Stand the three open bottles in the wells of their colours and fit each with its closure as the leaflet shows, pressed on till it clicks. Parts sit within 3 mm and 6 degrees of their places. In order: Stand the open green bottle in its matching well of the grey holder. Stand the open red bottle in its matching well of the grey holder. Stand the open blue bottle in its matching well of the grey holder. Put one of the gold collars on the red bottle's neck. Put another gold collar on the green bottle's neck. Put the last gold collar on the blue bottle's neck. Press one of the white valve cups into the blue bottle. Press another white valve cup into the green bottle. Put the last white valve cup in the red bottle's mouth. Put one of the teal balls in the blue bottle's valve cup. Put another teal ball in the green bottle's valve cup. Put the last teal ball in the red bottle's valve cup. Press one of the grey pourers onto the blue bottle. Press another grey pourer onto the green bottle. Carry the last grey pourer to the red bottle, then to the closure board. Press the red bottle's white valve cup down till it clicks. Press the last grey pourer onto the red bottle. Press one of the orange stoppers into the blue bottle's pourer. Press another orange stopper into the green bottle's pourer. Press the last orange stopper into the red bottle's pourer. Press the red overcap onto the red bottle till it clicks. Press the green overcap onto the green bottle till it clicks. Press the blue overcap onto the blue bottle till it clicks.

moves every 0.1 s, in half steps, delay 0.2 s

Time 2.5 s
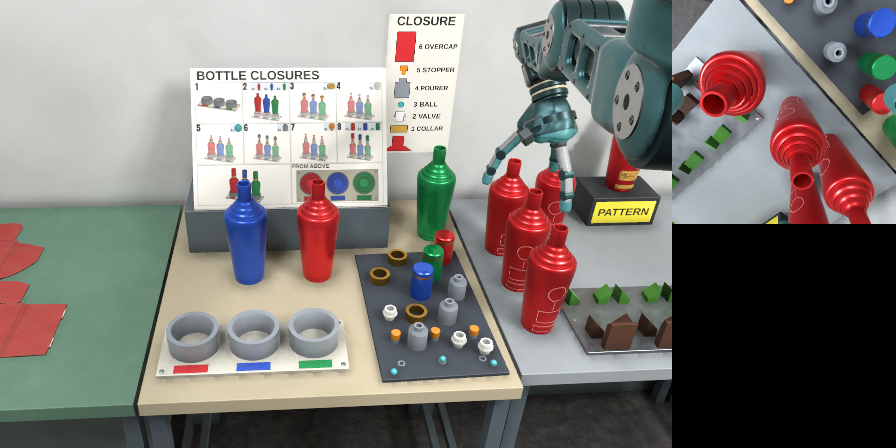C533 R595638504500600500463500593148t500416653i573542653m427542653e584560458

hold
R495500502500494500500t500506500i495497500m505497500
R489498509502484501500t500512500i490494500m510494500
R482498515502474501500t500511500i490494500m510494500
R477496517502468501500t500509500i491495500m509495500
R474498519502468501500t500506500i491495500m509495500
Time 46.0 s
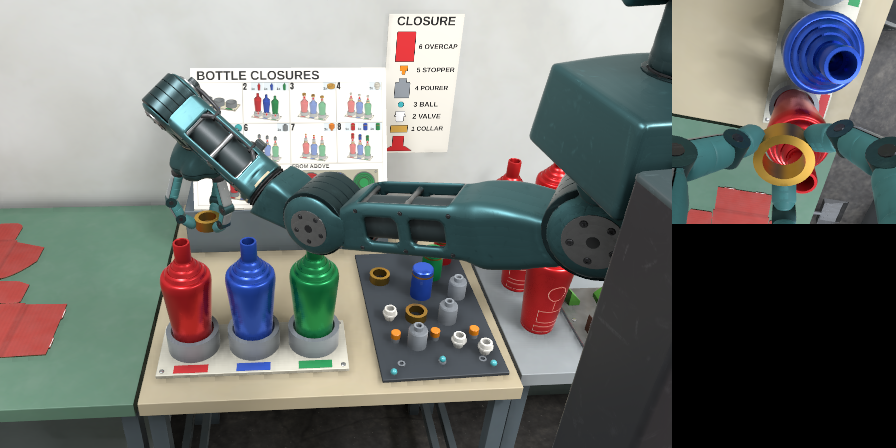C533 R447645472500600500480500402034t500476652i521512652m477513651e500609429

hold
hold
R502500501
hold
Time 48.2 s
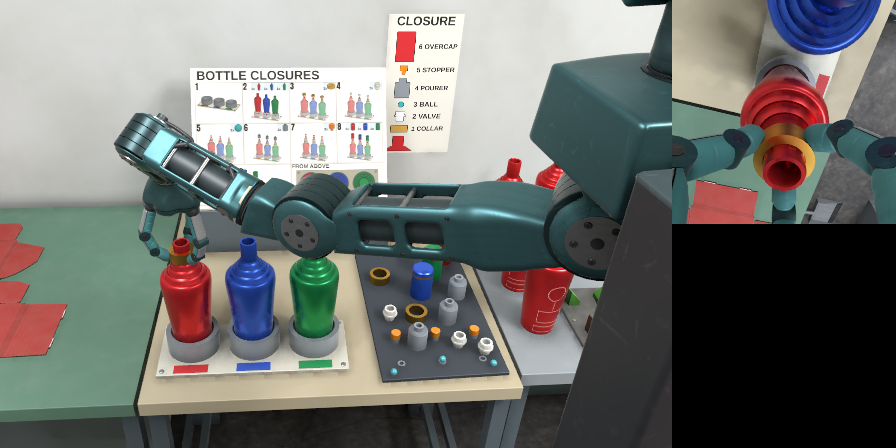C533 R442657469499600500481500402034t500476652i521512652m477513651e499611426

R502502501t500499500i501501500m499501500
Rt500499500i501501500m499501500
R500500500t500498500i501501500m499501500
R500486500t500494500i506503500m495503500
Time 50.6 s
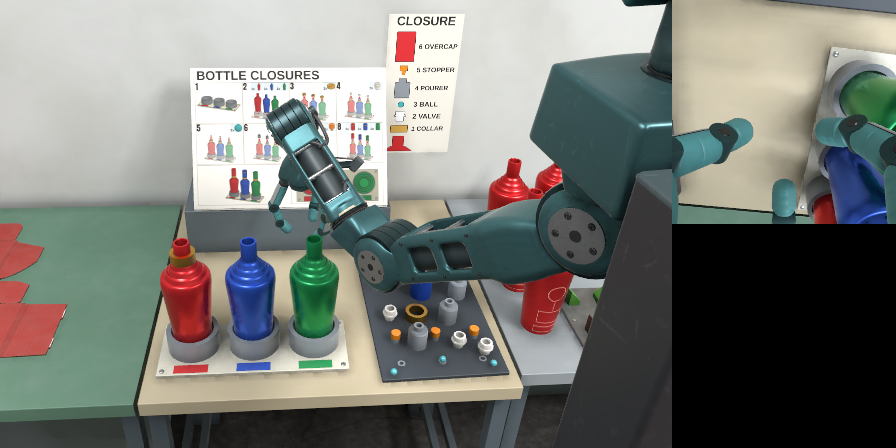C533 R499667505499600500466500406052t500466652i530517652m470517652e531641445

R579548540501508498500
R580548538501508498500
R580550538500506500500
R572546536500506500500
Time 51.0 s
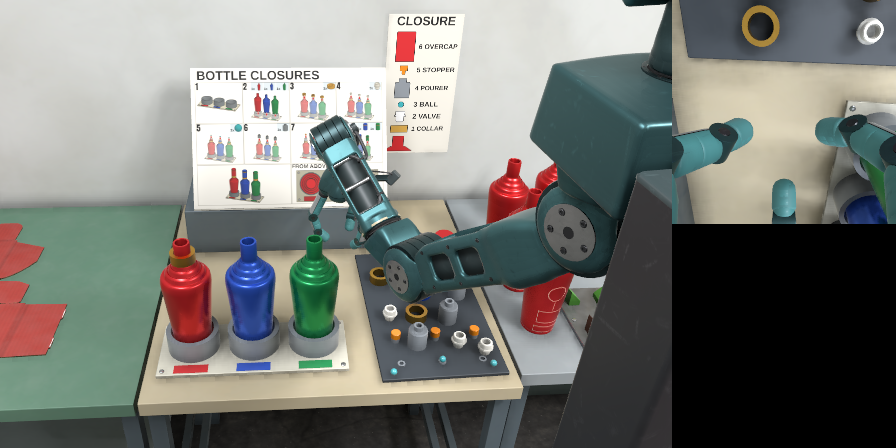C533 R514676513500600500462500407052t500466652i530517652m470517652e542646447

R562538530
R541524521502504501500
R518510508
R504502501
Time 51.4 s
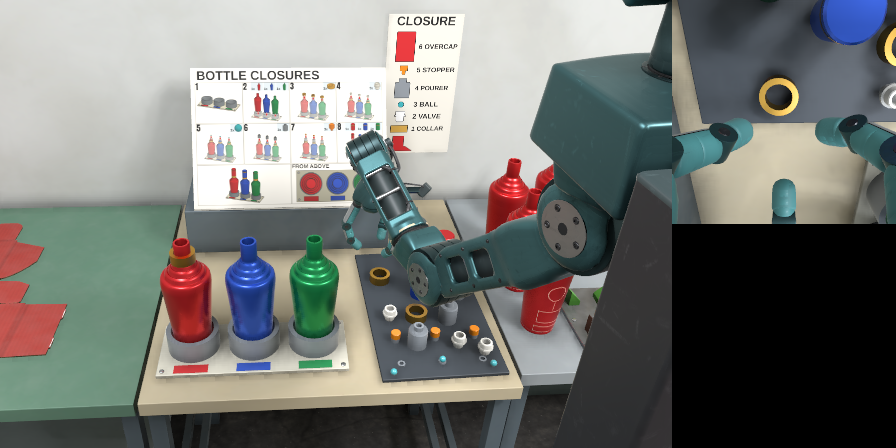C533 R530685521499600500458499409052t500466652i530517652m470517652e549649448

hold
hold
R500528500
R500558500499500497500
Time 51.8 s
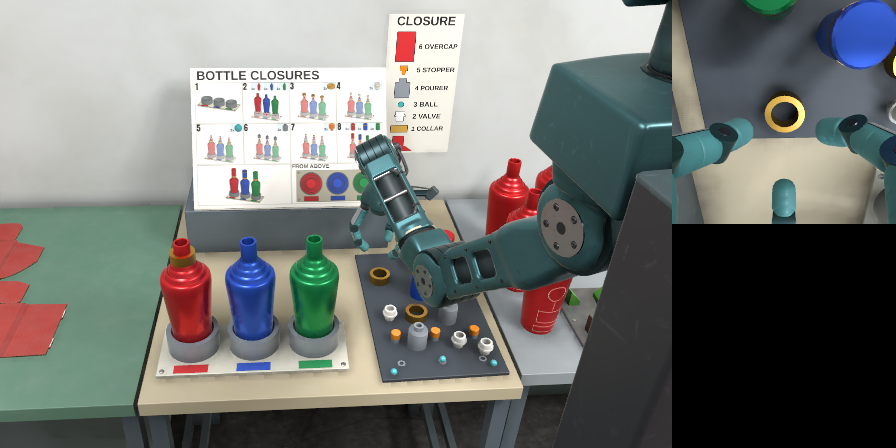C533 R530686521499600500458500409052t500466652i530517652m470517652e550649448

R500572500
R500568500t500502500i498499500m502499500
R501554498t500504500i496498500m504498500
R500536500t500504500
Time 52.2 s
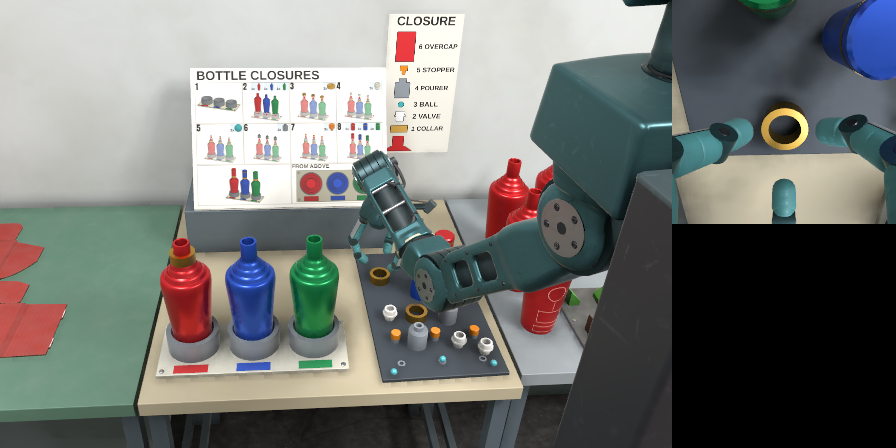C533 R530698521500600499458500409052t500466652i530517652m470517652e550651446

R500518500t500504500i496498500m504498500
Rt500504500i496498500m504498500
Rt500504500i496498500
Rt500504500i499499500m501500500
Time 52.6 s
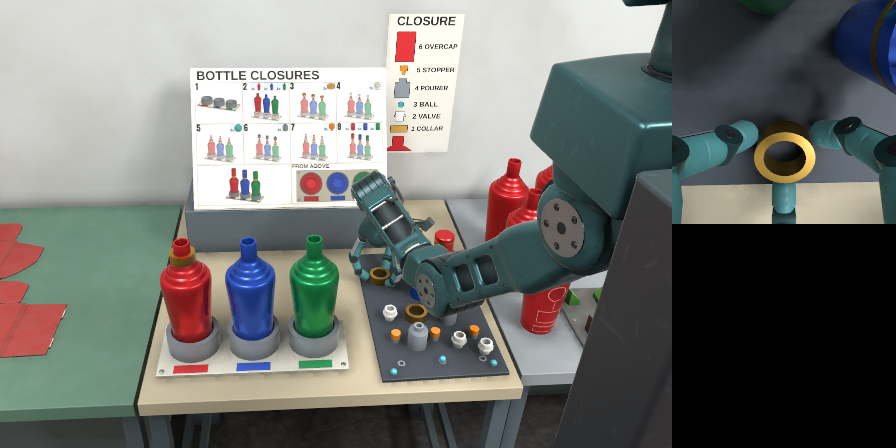C533 R530705521500600500458500409041t500472652i525515652m475515652e551652446

Rt500513495i483490492m517490492
Rt500526486i466481478m533481479
R500498500t500530482i461478471m539478472
R500492500t500529483i462478471m538478472e500494500
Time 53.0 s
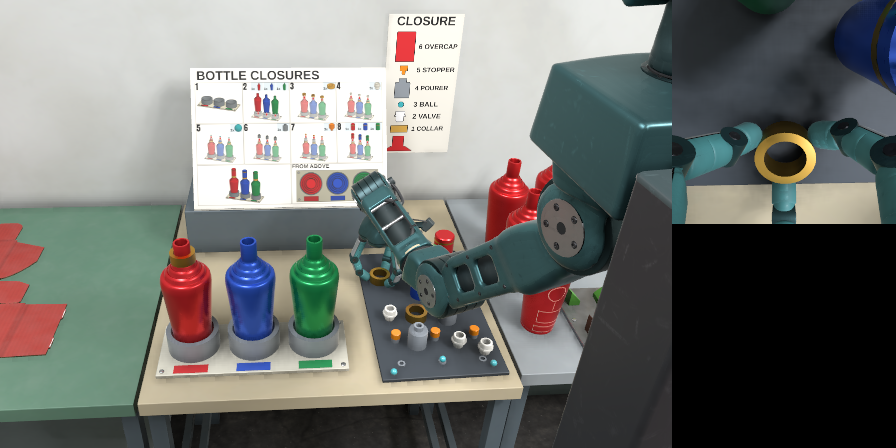C533 R530705521500600500458500409036t500475652i523513652m476514652e551652445

R500480500t500529483i462478471m539478471e500480500
R500468500t500529483i461478471m540477470e500466500
R500456500t500530483i461478470m541477469e500460500
R500448500t500530482i460478469m541477468e500458500
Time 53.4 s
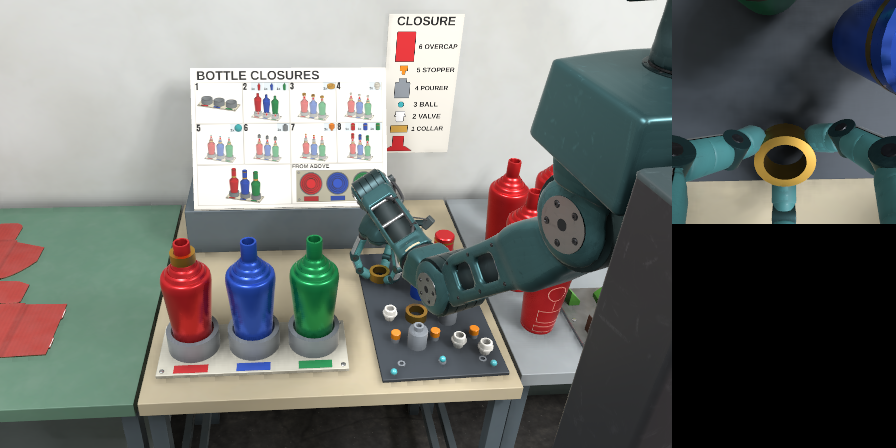C533 R530701521500600500458500409034t500476651i522513651m477514651e551648445

R500452500t500531481i459477468m542476467e500458500
R500456500i459477467e500458500
R500458500i459477467m543476466e500460500
R500460500e500460500
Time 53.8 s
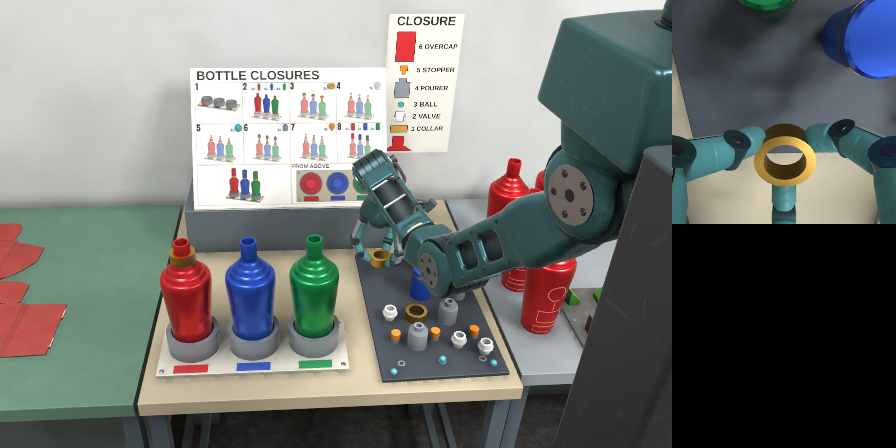C533 R530690521500600500458500409034t500477650i522513651m477514651e551639446

R500462500e500460500
R500460500t500531481i459478466m543476465e500460500
R500460500i458478466m543476465e500460500
R500460500i458478466m543476465e500460500
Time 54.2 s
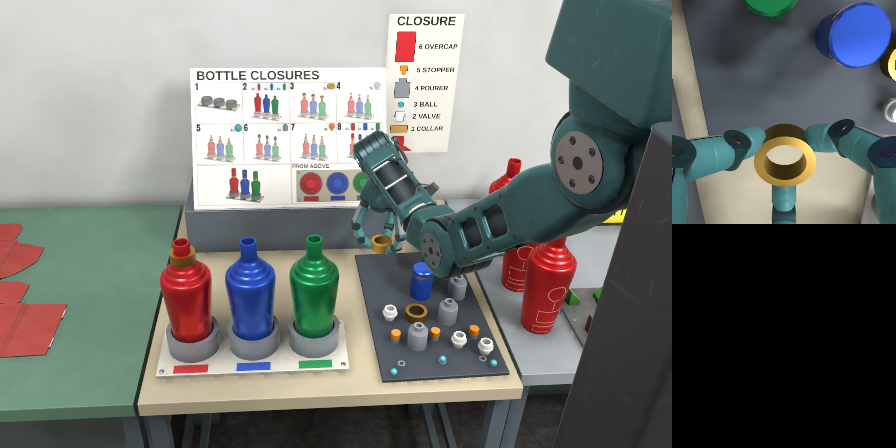C533 R530682521500600500458500409033t500477650i522513651m477514651e550630446

R500462500i458478467m543476465e500460500
R500462500i458478467m543476465e500460500
R500466500i458478467m543476465e501460498
R500478500i458478467m543476465e501466498
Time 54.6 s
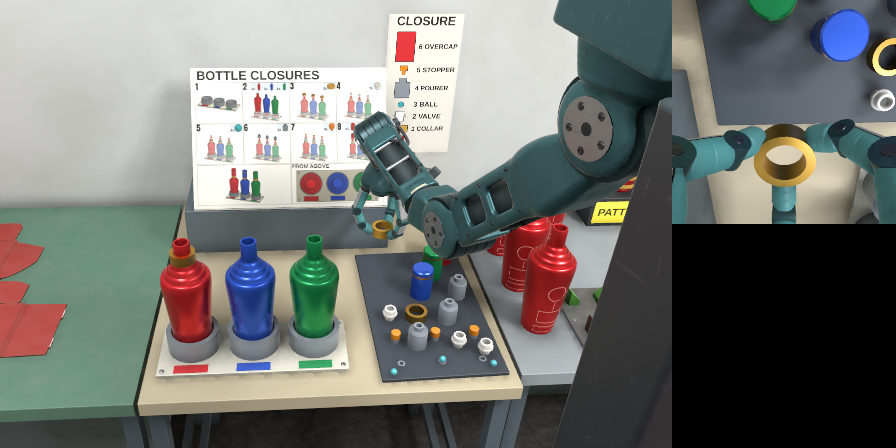C533 R530673521500600500458500409033t500477650i522513651m477514651e550621446

Rt500530482i458478467m543476465
Ri458479467m543476465
Ri458479467m543476465
Ri458479467m543476465
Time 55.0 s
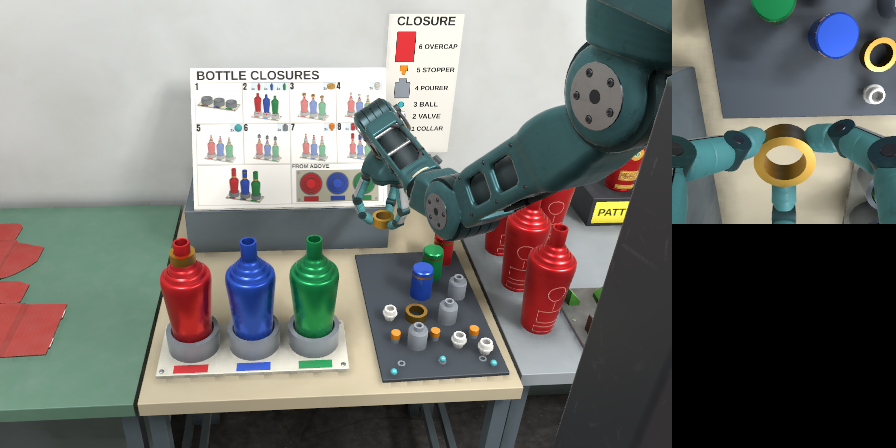C533 R530670521500600500458500409033t500477650i522513651m477514651e551617445

Ri458479467m544476465
R499494497i458479467m544477465
R495476490500496500500i458479467m544477465
R486460478500494500500i458479467m544477465
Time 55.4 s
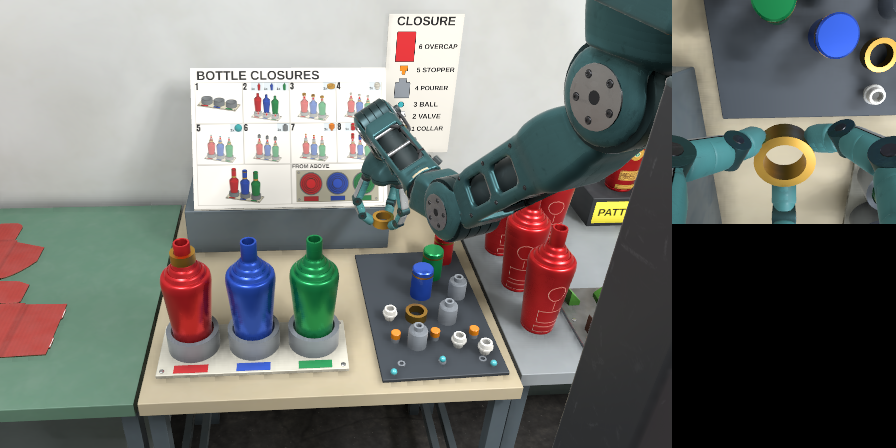C533 R530669521500600500458500409033t500477650i522513651m477514651e551617445

R471450460500490500500i458480467m544477465
R458448443500484500500i458480467m544477465
R452450432500482500500i457480467m544477464
R450452430498480499500i458480467m543477465
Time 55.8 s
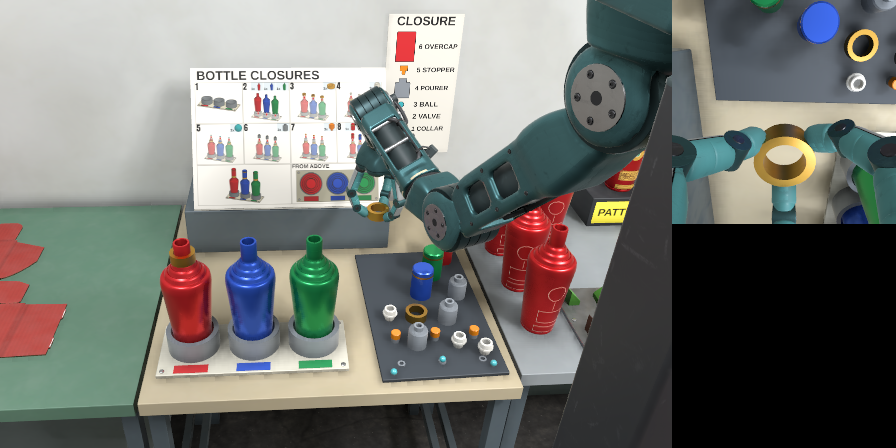C533 R524659513500600501466501406033t500477650i522512651m477513651e549620440

R451456428498480499500i458480467m543477465
R449458427498480499500i458480467m543477465
R447462427498480499500i458480467m543477464
R445466426498480499500i458480467m543477464
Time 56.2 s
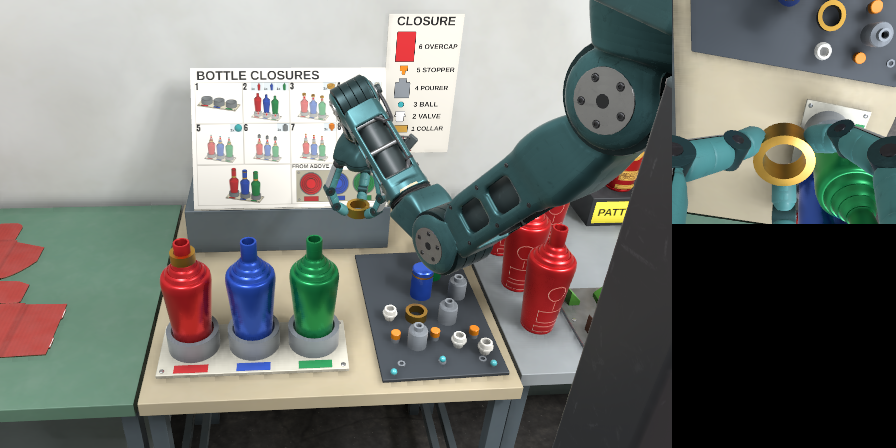C533 R514649497500600501480501402032t500477650i521512651m477513651e545623433

R446478424498480499500i458480467m543477464
R448488425497480501500i458480467m543478465
R455500434499484502500i458481467m543478465
R466508450500488500500i458481467m542478465
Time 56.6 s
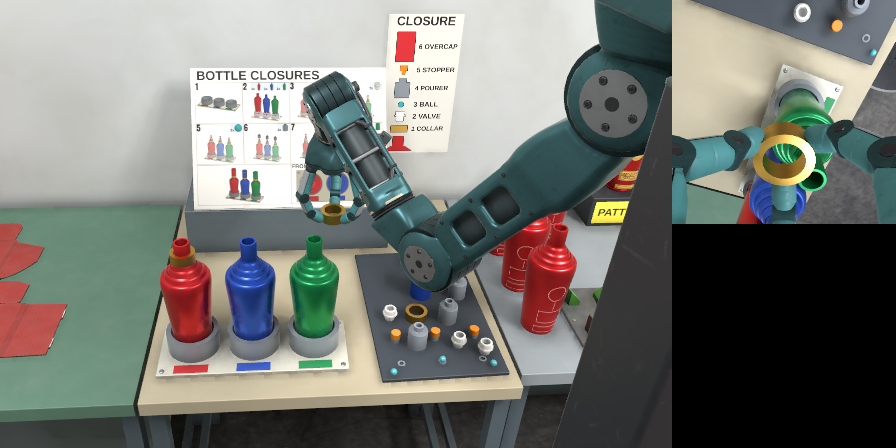C533 R502644480500600500495500400032t500477650i521512651m478513651e540625426

R481506474i458481468m542478465
Ri458481468m542478465
R499500502i458481468m542478466
Ri459481468m542478466
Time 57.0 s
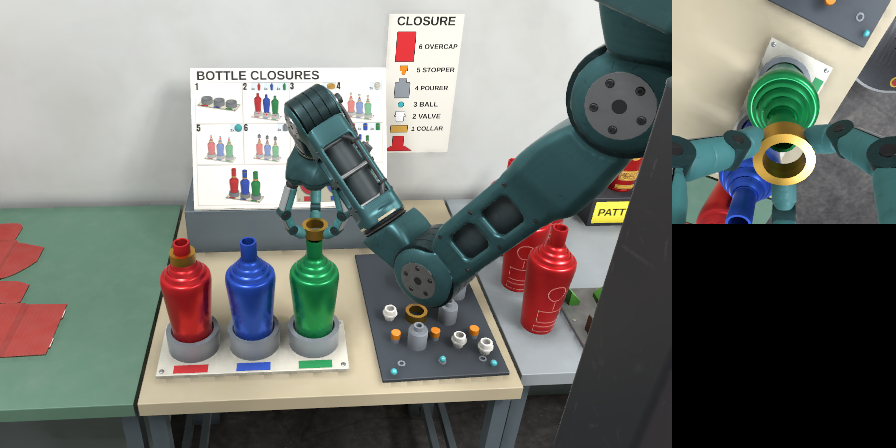C533 R497645474500600501500501400031t500477650i521512651m478512650e539626422

R500502500i459481468m542478466
R500512500497500501500t500530483i459481468m542478466
R500522500i459481468m542478466
R499526502i459481468m542478466
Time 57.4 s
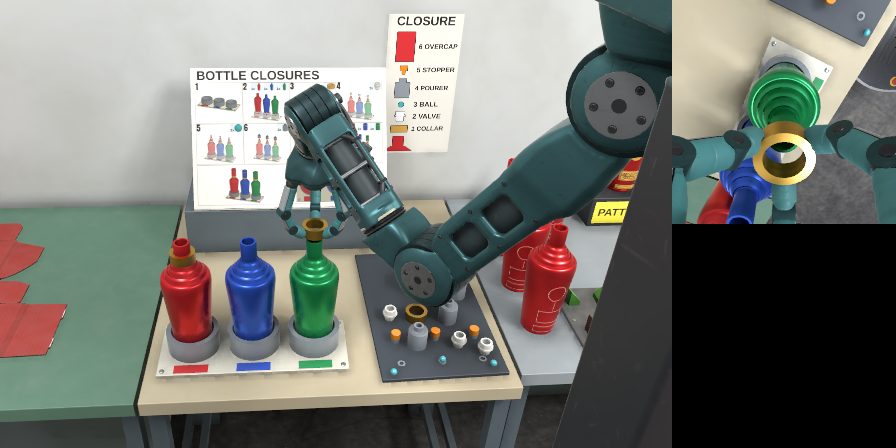C533 R497647474500600499500499400031t500477650i520512651m479512650e540626422

R499524502i459481468m541478466
R500516500t500531482i459481468m541478466
Ri459481468m541478466
Ri459481468m541478466
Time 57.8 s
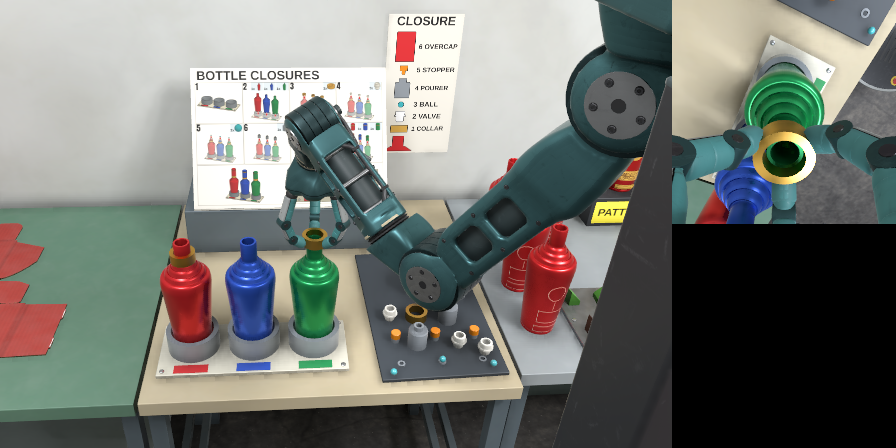C533 R497651474500600499500499400031t500476651i520512651m479512650e541627421

Ri459481468m541478466
R502502501t500532481i459481468m541478466
R500514500i459481468m541478466
R500526500i459481468m541478466
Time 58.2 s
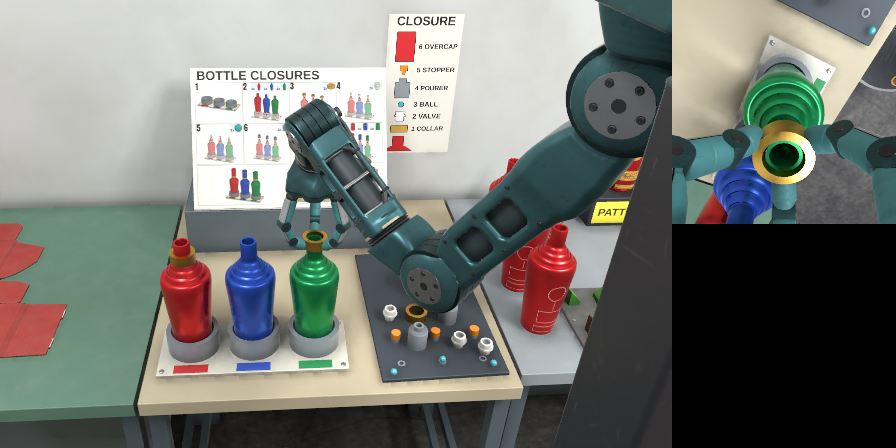C533 R497652474500600499500499400031t500476651i521512651m479512650e541627421

R500528500i459481468m541478466
R502522501t500523488i469485480m531483479
R502514501t500507497i490495496m510495496
Rt500499500i500500501m500500501
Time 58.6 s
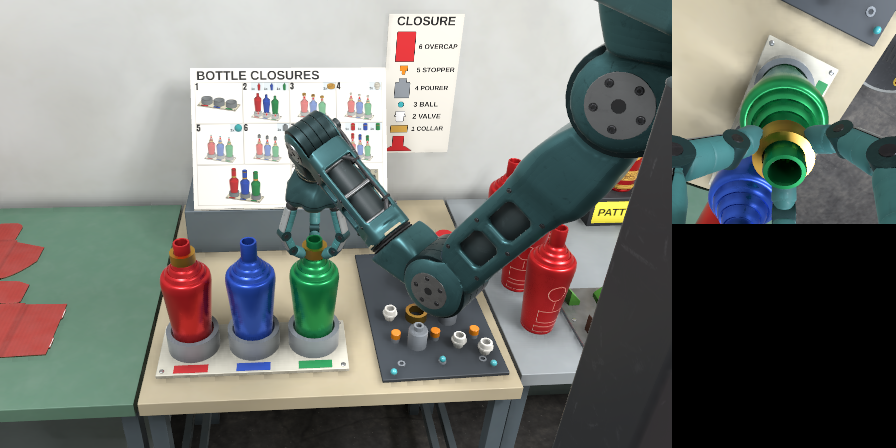C533 R497657474500600499500499400031t500476651i521512651m479512650e543629419

R500502500t500499500i501500500m499501500
R500502500t500499500i501500500m499501500
R500500500t500499499i501500499m499501499
R500494500t500496500i504502500m496502500
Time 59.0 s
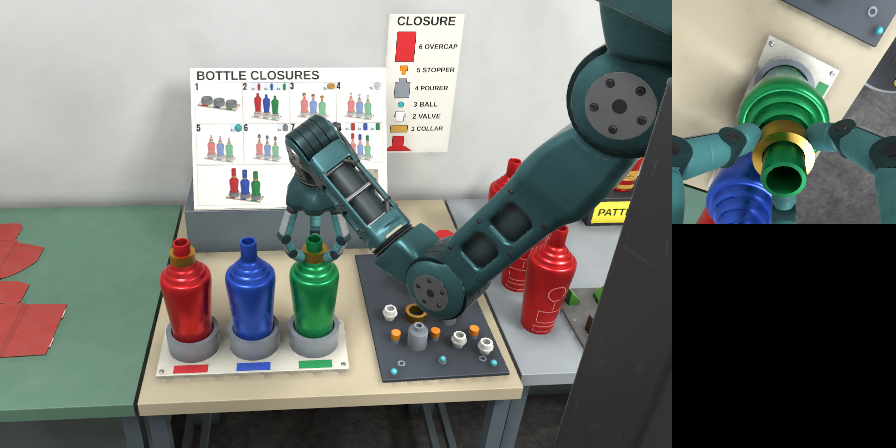C533 R497657474500600499500499400038t500473651i523514652m477513651e543629419

R500474500t500494500i505503500m495503500
R500454500t500494501i505503501m495503501
R502444501t500497501i503502501
R508444503500502500500t500501501i500500501m500500501
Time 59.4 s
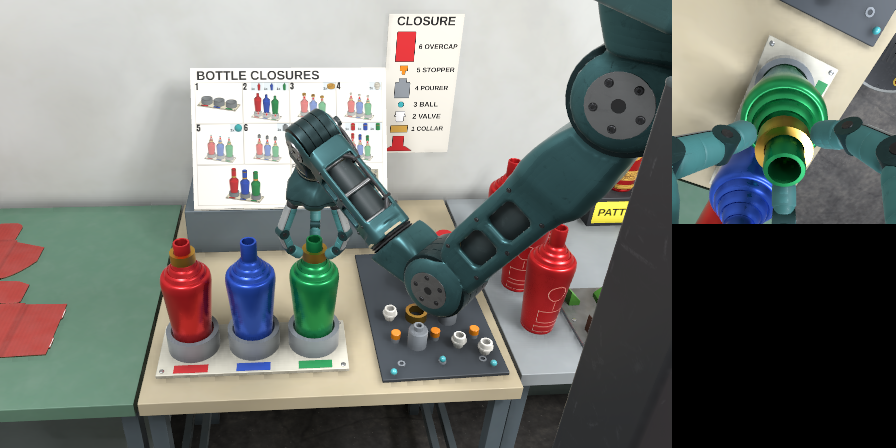C533 R497652474500600499500499400048t500467651i528516652m472516651e542628421

R526460509500508500500t500506498i492495497m508496498
R550480515498516499500t500502500i498499500m501499501
R573504521498526499500t500506498i491495497m508496498
R588526528500532500500t500498501i503502501m497502501
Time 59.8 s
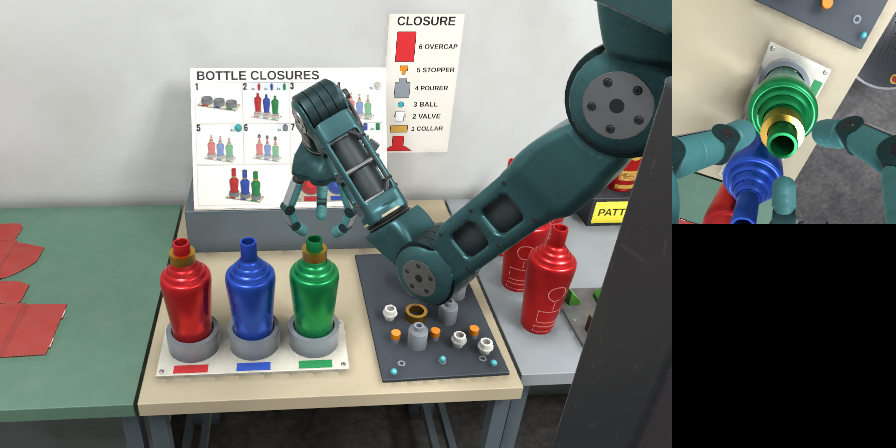C533 R505644476499600499492499400042t500469651i525514651m475515652e541626424

R585548530500534500500i503502501
R577562529500536500500
R569572526501536498500t500499501m498501501
R565576525501536498500
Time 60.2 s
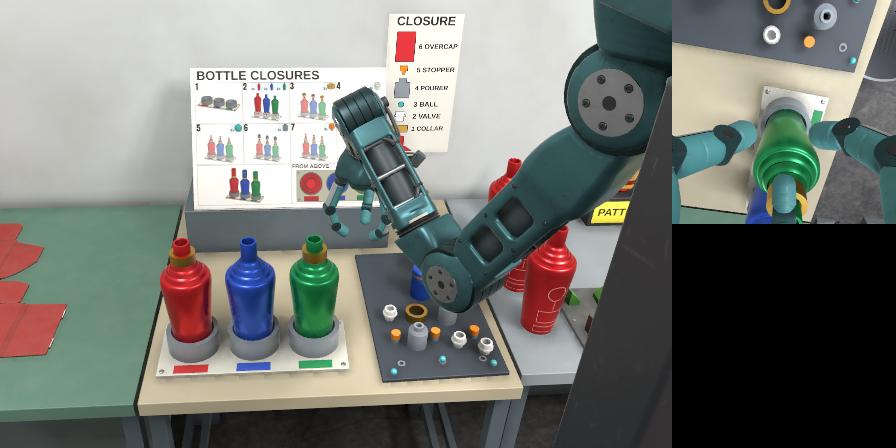C533 R523655483499600499465499406046t500468652i527516652m473516652e551630423

R564578524501538498500
R564580522500538500500
R560580521502536501500
R557578520503534499500
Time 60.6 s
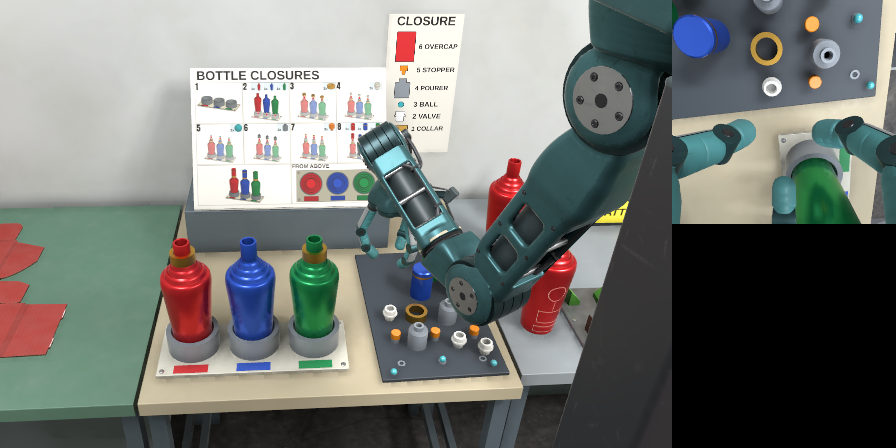C533 R535670487499600499443498418047t500468653i527516652m472516653e559633420

R548568519501530498500
R537552515501524498500
R521526507502514501500
hold
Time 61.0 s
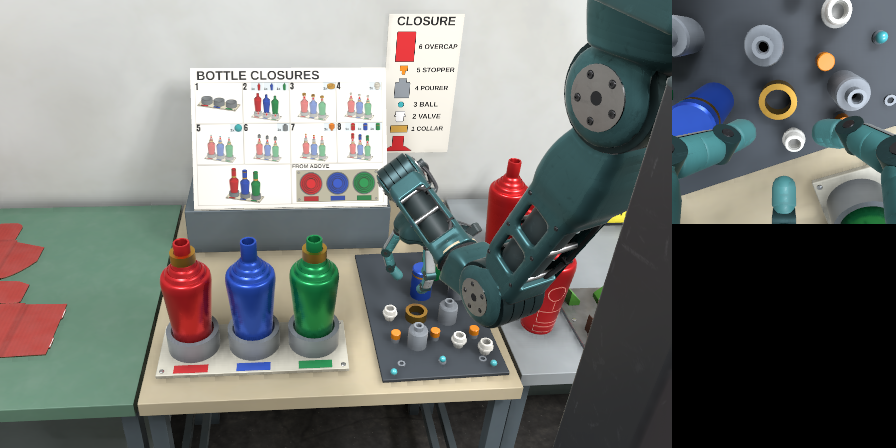C533 R546686492499600499425499433047t500468653i527516652m472516653e562634421

R500500500
hold
hold
R500530500499500497500
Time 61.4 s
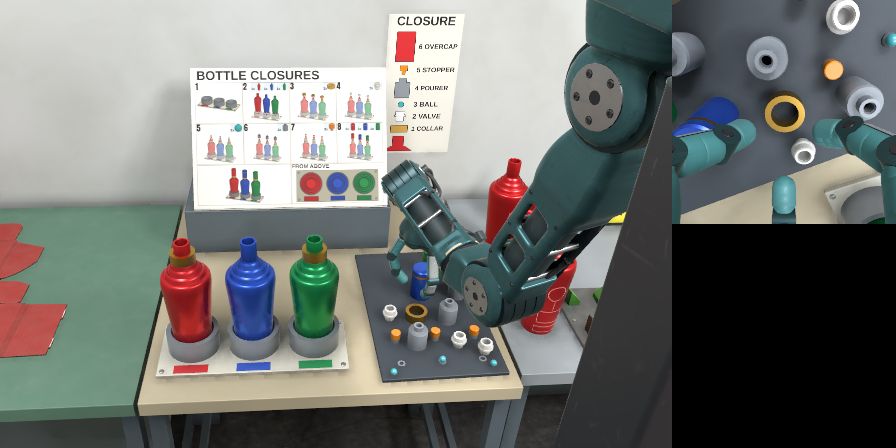C533 R547686492499600500425499434047t500468653i527516652m472516653e562634421

R500558500
R500570500
R500566500501500498500t500503500i498499500m503499500
R500552500t500505500i496498500m504497500
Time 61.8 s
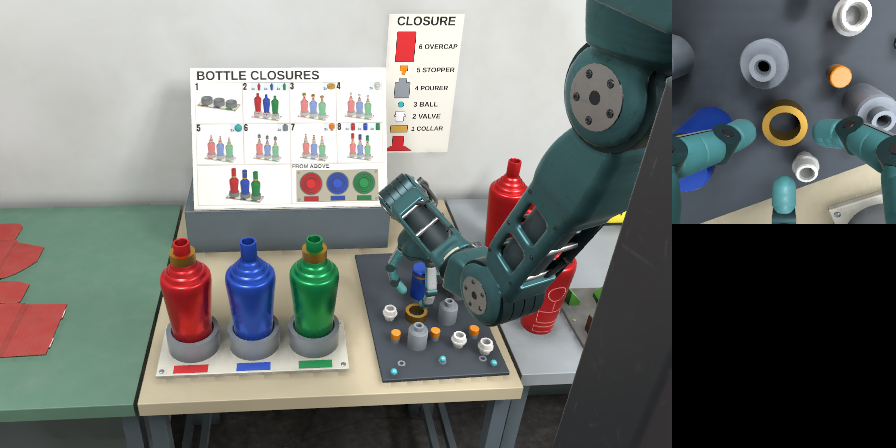C533 R547696492500600499425499434047t500468653i527516652m472516653e562633421

R500536500t500505500
R500518500t500505500i496498500m505497500
Rt500507498i492496498m508495497
Rt500521490i474485486m526485485
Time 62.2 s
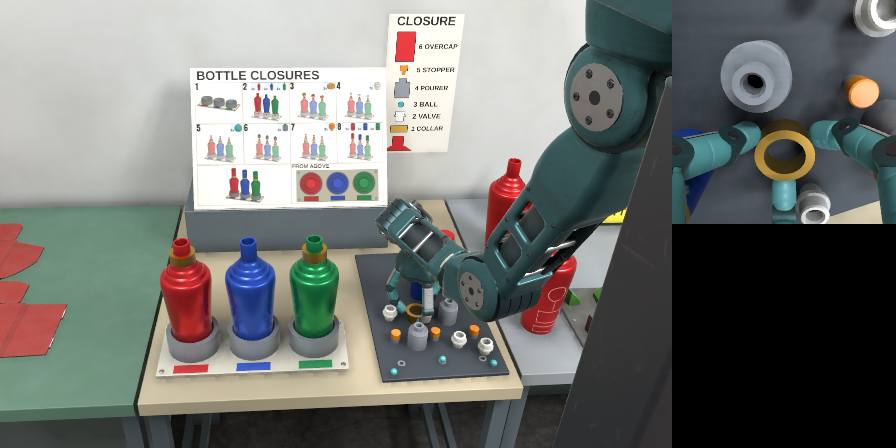C533 R547705492501600499425500434039t500473653i525514653m476514653e561633422

Rt500533481i460477471m540477470
Rt500536477i457475464m543475464
Rt500534479
R500496500m542476465
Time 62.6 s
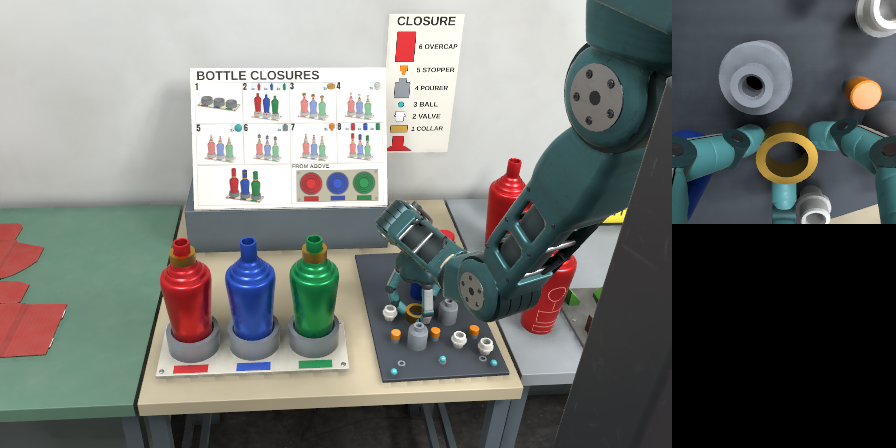C533 R547705492501600500425500434035t500477651i524514652m478513651e561633422

R500480500
R496460499
R484440497500496500500
R470426496500492500500
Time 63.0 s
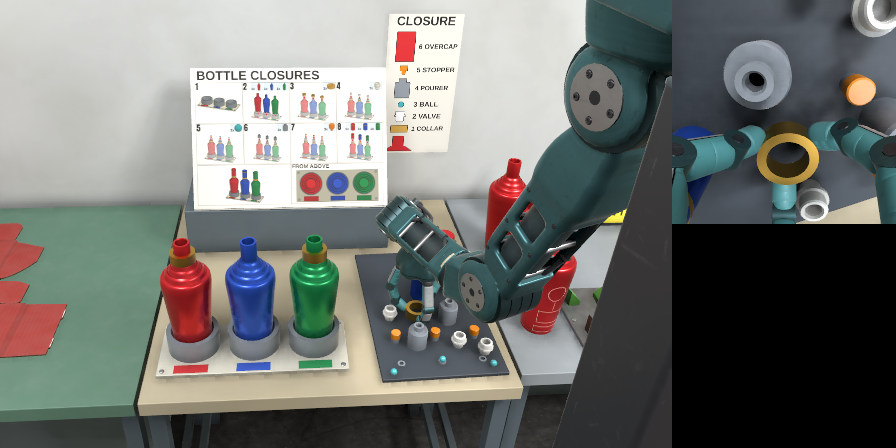C533 R546700492501600500425500434034t500477651i524514652m478513651e561633421

R455422495500488500500
R442420497500486500500
R437420497498484499500
R436422497498484499500i456476464m542477466
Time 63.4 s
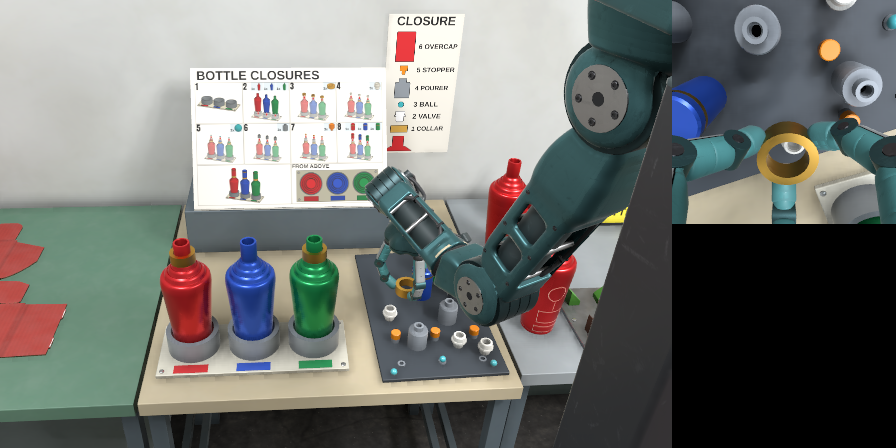C533 R537683491501600500431501428034t500477651i524514652m478513651e558633421

R433424498499484502500i456476464m542477466
R431424497499482502500i456476464m543477466
R429426497498482499500i456476464m543477466
R430428495498482499500t500532481i456476464m543477466
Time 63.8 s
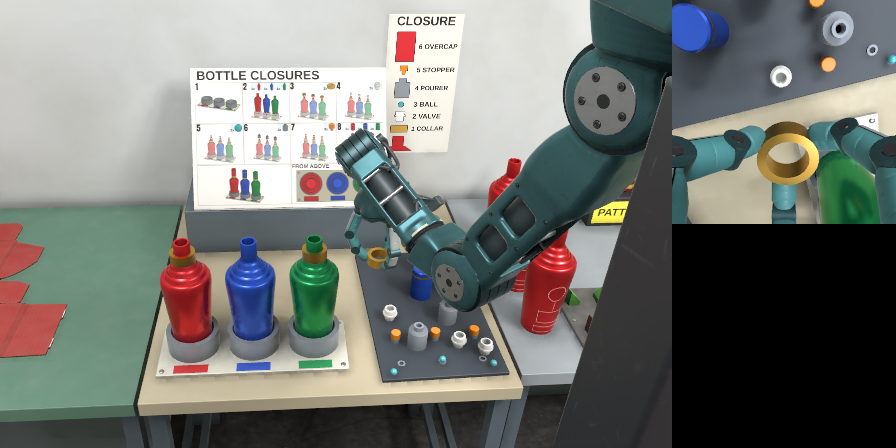C533 R522666490500600500440500420034t500477651i524514652m478513651e550629426

R426430493500482500500i456476464m543478466
R422432492500482500500i456476463m543478465
R420442485499482502500i456476463m543478465
R417452477499482502500i456476464m543478466
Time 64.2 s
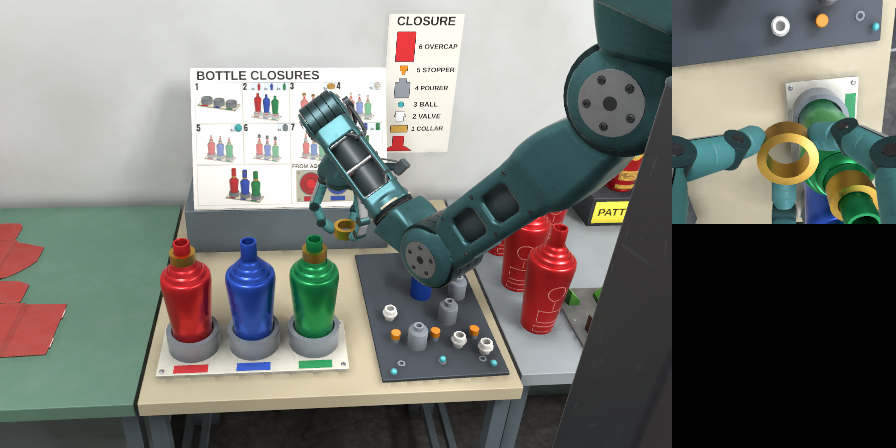C533 R506651488501600500452501412034t500477651i524514652m478513651e539622430

R412468467500482500500i456476464m543478466
R411482458500482500500i456476464m543478466
R410496454500484500500i456476464m543478466
R413506453499484502500i456476464m543478466
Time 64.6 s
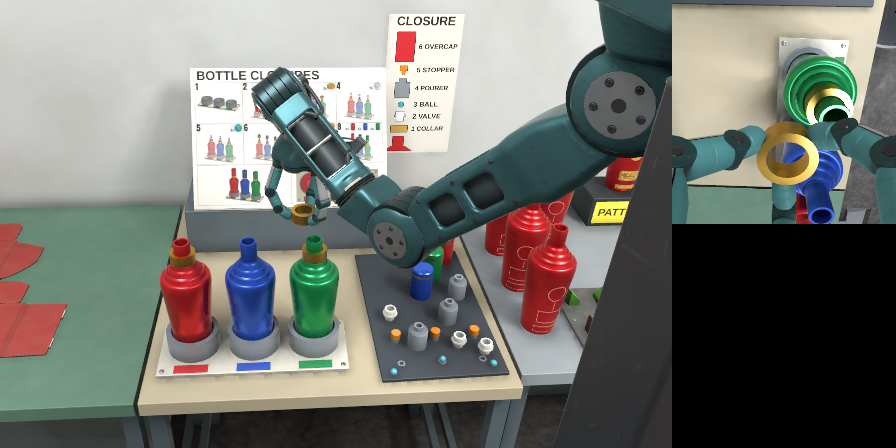C533 R485643480501600500466500406034t500477651i524514652m478513651e528615429

R428512458499486502500i456476464m543478466
R444512466499490502500i456476464m543478466
R469506481i456476463m543479465
Ri456476463m543479465
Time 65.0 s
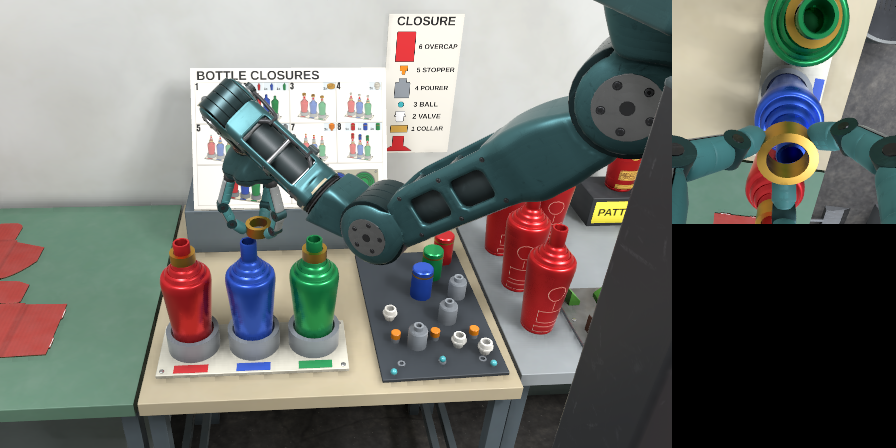C533 R470646471501600500475500403034t500477651i524514652m478513651e520611425

R500500500i456476463m543479465
Ri456477463m543479466
Ri456477463m544479466
Ri456477463m544479466
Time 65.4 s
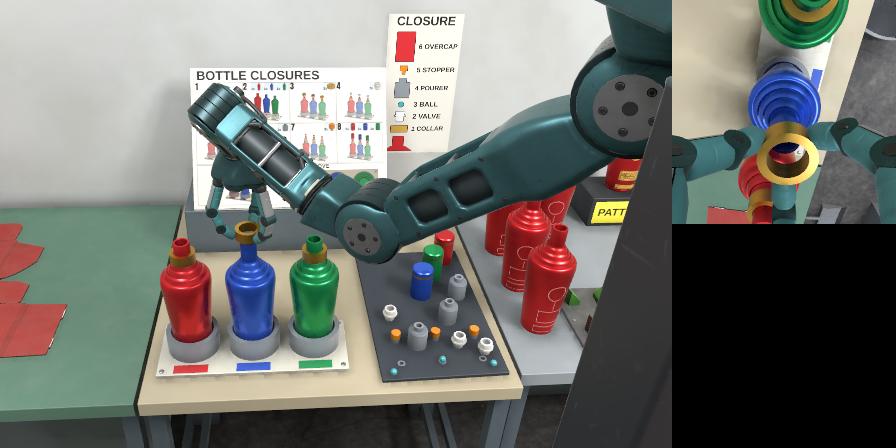C533 R470646471500600500475500403034t500477651i524514652m478513651e519611424

R499504502i456477463m544479465
R499514502i455477463m544479465
R499522502i455477463m544479465
R499526502i455477463m544479466
R500520500i455477462m544479465
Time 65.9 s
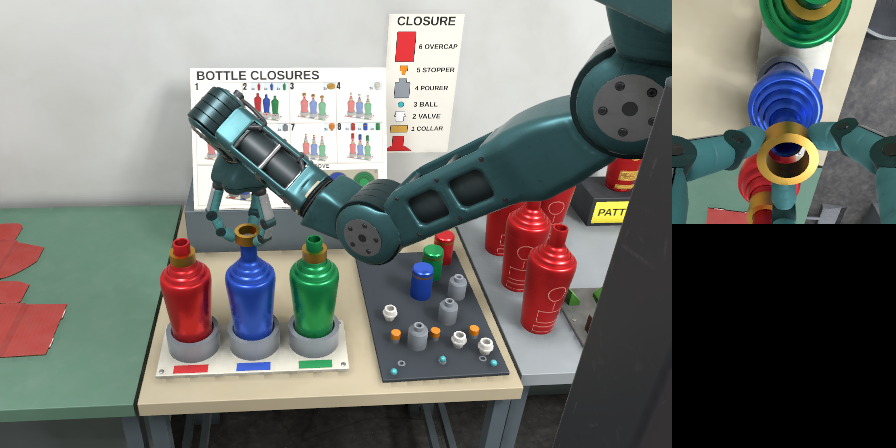C533 R470648471501600500475500403034t500477651i524514652m478513651e520611424

R503510499502498501500i455477462m544479465
R500502500i455477462m544479465
R500498500500500500500t500531482i455477463m544480466
R500498500i455477463m544480466
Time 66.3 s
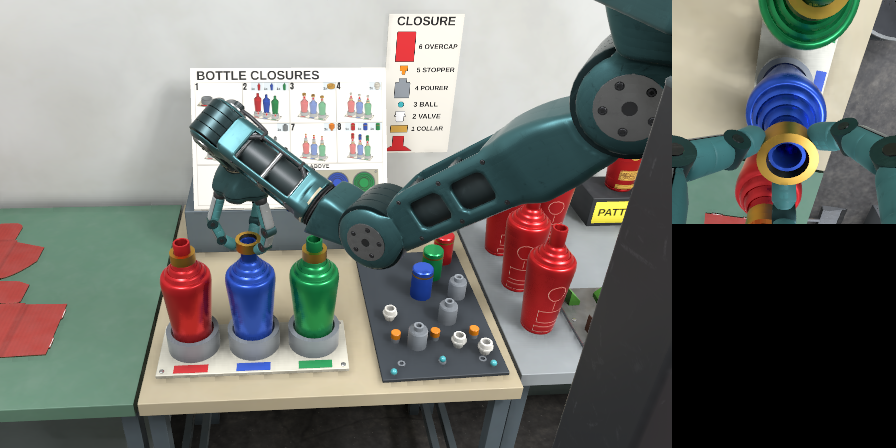C533 R470651472500600500475500403034t500477651i524514652m478513651e520612424

Ri455477462m544480465
R500508500i455477462m544480465
R500522500i455477462m544480465
R500528500i455477462m544480465
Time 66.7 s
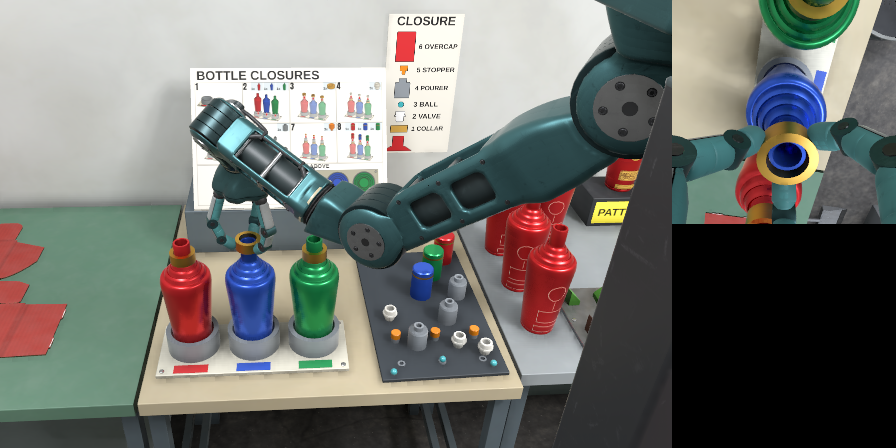C533 R469652472500600500475500403034t500477651i524514652m478513651e520612424

R500524500i455477462m544480465
R500518500t500517493i473486486m526488487
R500510500t500501500i499500500m501500500
Rt500499500i501500500m499500500
